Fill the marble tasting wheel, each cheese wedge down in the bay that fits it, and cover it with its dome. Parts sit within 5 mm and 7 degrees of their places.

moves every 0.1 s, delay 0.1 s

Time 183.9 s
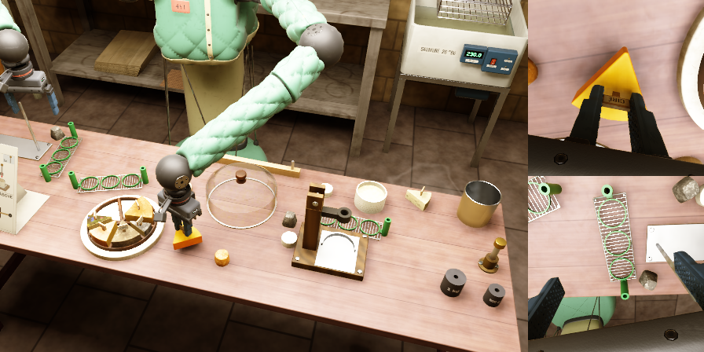C543 R337718550500600500400500507110e274607645 L451752467500600500420500560026e545654543

L493448504e493478501
L485451507500496500500
L475460512500490500500
L468473515500481500500
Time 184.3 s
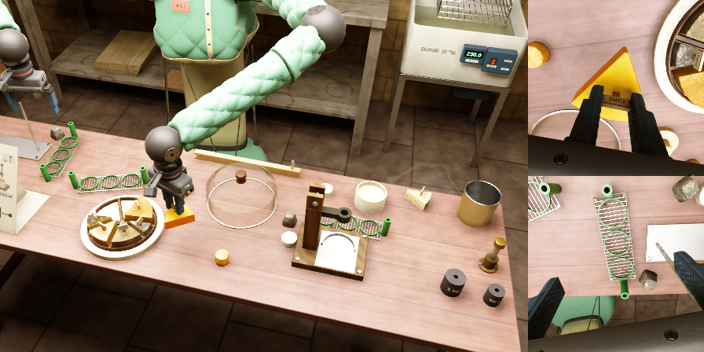C543 R337718550500600500400500507110e274606645 L445734470500600500416500555026e543644544

L464480516500472500500
L463487517500466500500
L461491518500463501500e464492495
L461494518500463501500
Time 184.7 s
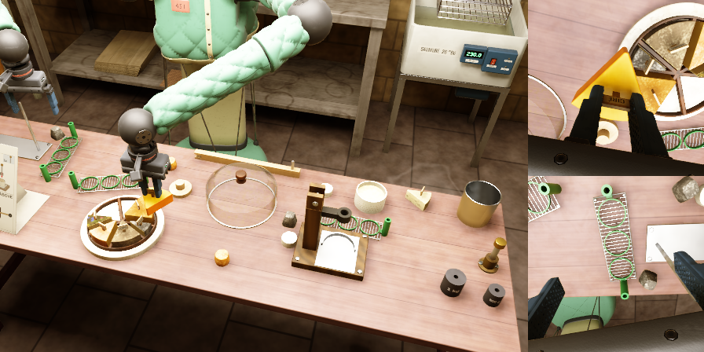C543 R337718550500600500400500507110e274606645 L429728476500600500401500513026e533638543

L461496518500463501500
L461498518500463500500
L460502518500462500500
L460505518500463500500
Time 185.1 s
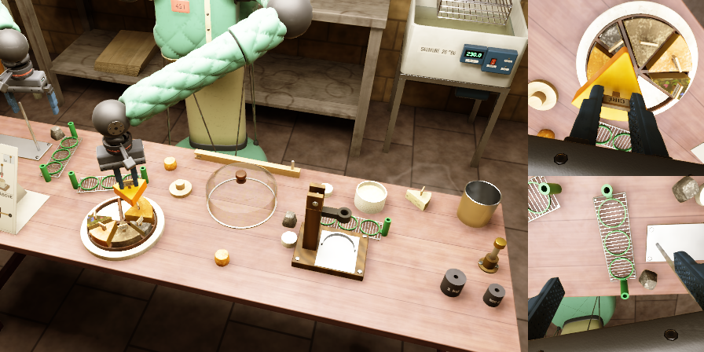C543 R337718550500600500400500507110e274606645 L412728483500600500408500460026e519634542

L462508517500464501500
L465514516500469501500e460506498
L471522514500480500500
L479527511500490500500
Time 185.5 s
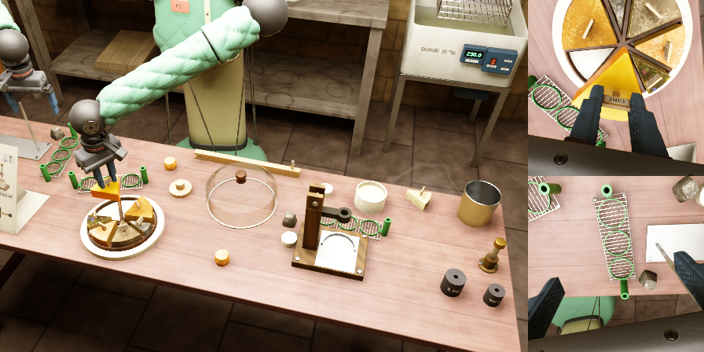C543 R337718550500600500400500507110e274606645 L398735490500600500433500426026e505634542

L489530507500496500500
L497526502
L500520502
L501511501
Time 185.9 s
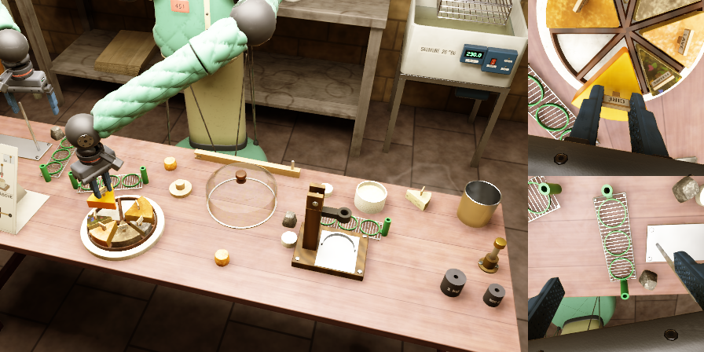C543 R337718550500600500400500507110e274606645 L394747491500600500436500424026e500640541

L501503501
hold
hold
hold
hold
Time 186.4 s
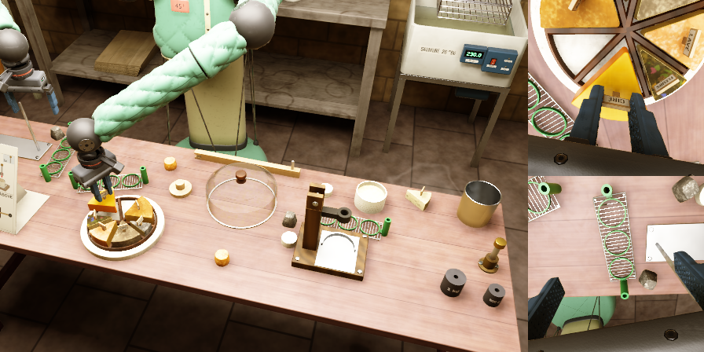C543 R337718550500600500400500507110e274606645 L394748491500600500435500424026e500641541

hold
L502498501
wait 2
L501497501
hold
L501499501
L501506501500499500500
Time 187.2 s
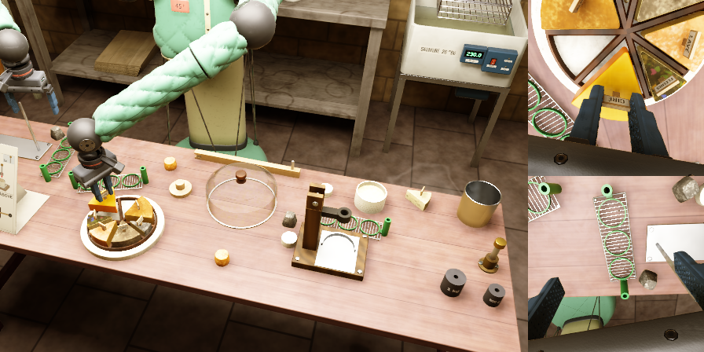C543 R337718550500600500400500507110e274606645 L395748491500600500435500424026e500641541

L500513501
L500517501
L500517501
L501513501
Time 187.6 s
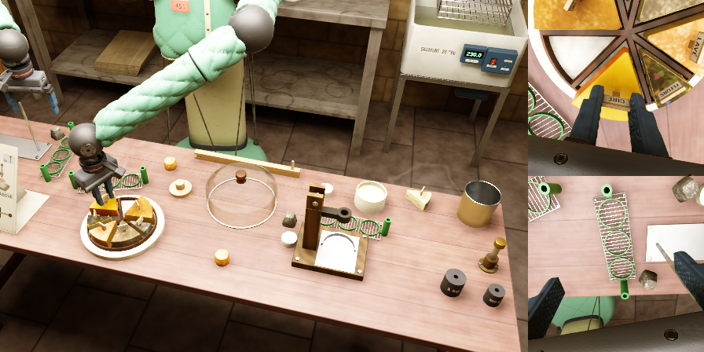C543 R337718550500600500400500507110e274606645 L394754491500600500436500423026e499645540

L501507501
L501502501
hold
hold
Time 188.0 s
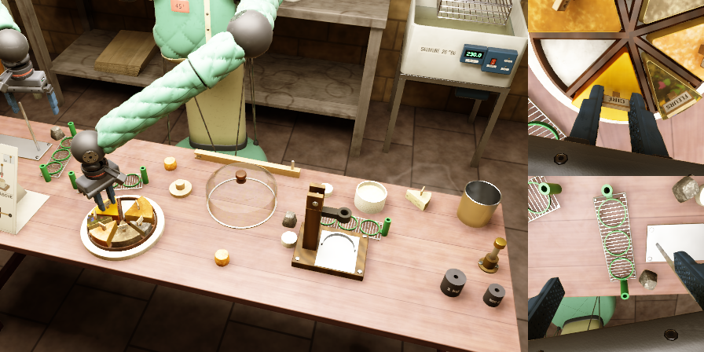C543 R337718550500600500400500507110e274606645 L394758491500600500436500423026e499647540

hold
L501499501500500500518
hold
hold
hold
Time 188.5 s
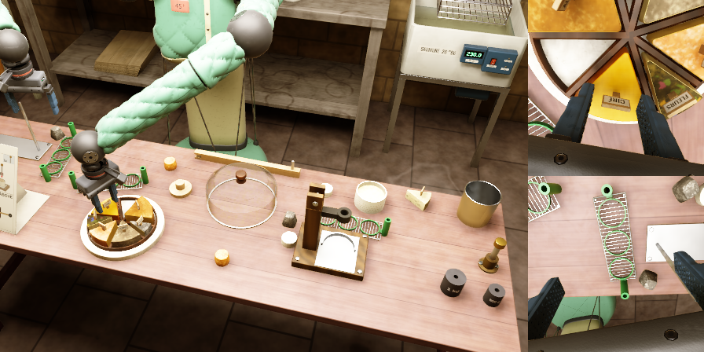C543 R337718550500600500400500507110e274606645 L394758491500600500436500423044e499647540

L501497501
L501489501
L501479501
L501467501
L503458501
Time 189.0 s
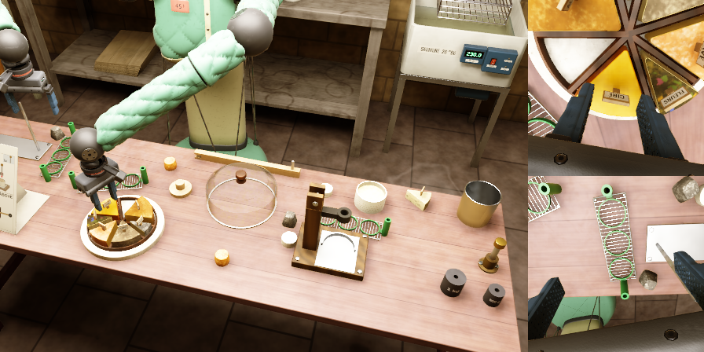C543 R337718550500600500400500507110e274606645 L394753491500600500436500423044e500643540

L512456502
L522458503
L534467503500499501500
L542477503e532486504
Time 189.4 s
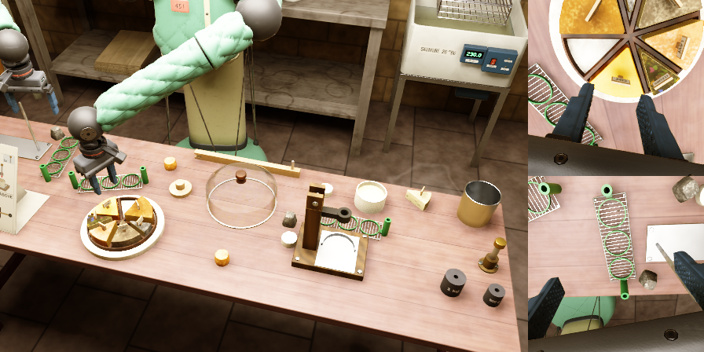C543 R337718550500600500400500507110e274606645 L400736492500600500436500423044e510632542

L551485504500499500500
L554490505
L556496505500499500500
L557499505
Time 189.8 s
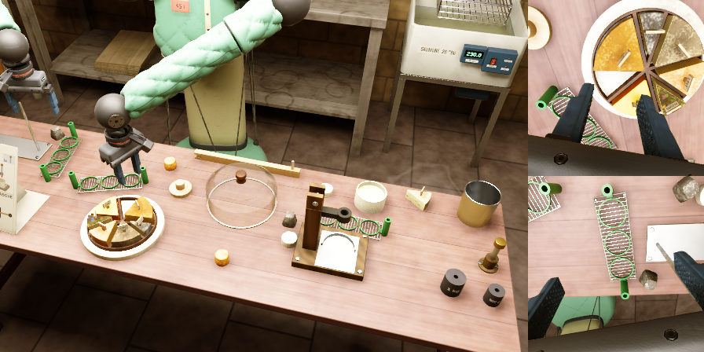C543 R337718550500600500400500507110e274606645 L421731493500600499437499422044e530626546

L557501505501499500500
L558500504
L558500504500499499500
L558500505500499499500e540501513
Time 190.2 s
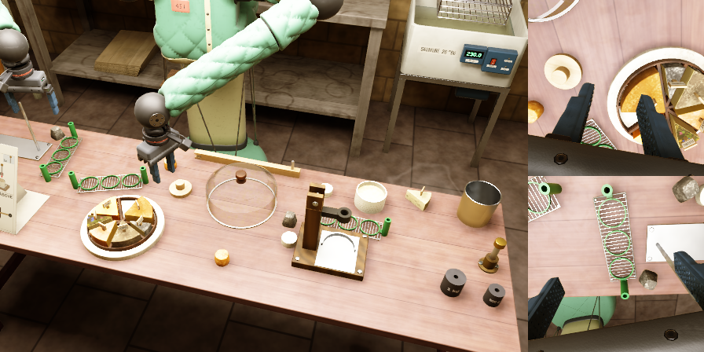C543 R337718550500600500400500507110e274606645 L444731494499600500438499422044e550625551

L557501506e539502514
L558501505500499500500e540503516
L558501505500499500500
L558501504e544517517
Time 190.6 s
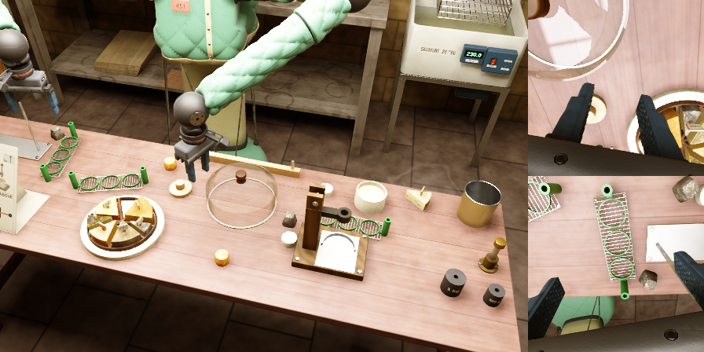C543 R337718550500600500400500507110e274607645 L467732496500600500439499421044e569624559

L557500505500499500500e547525518
L559501505
L558501505500499500500
L557500505e538519523
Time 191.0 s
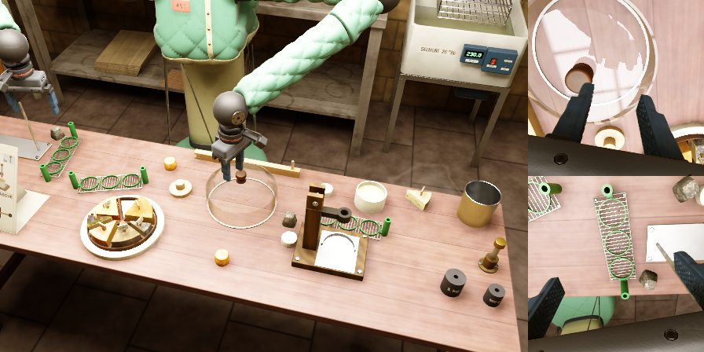C543 R337718550500600500400500507110e274607645 L491733498499600500440499420044e589631569

L556500505500499500500e538525524
L557501505e535522525
L557501504500499499500
L559501504500499499500
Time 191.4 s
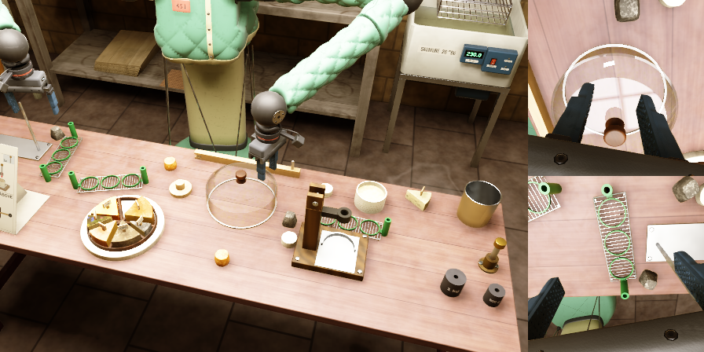C543 R337718550500600500400500507110e274607645 L515734499499600500441499419044e606639582

L557501505500499500500
L557501505500499500500
L558500505500499500500e526522528
L557501505500499500500
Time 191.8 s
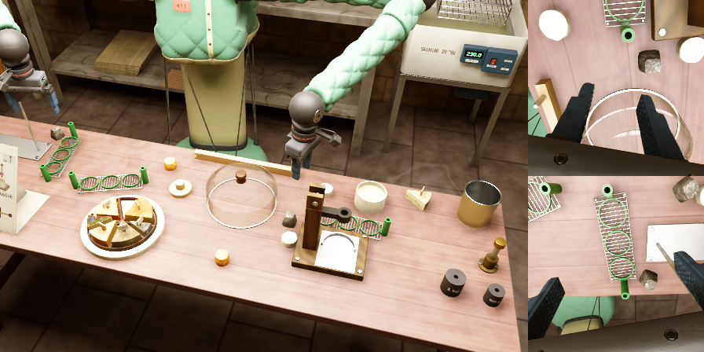C543 R337718550500600500400500507110e274607645 L538734501500600500442499418044e619645596

L557501505
L557501504500499499500
L556500504
L556500505500499500500e513507522
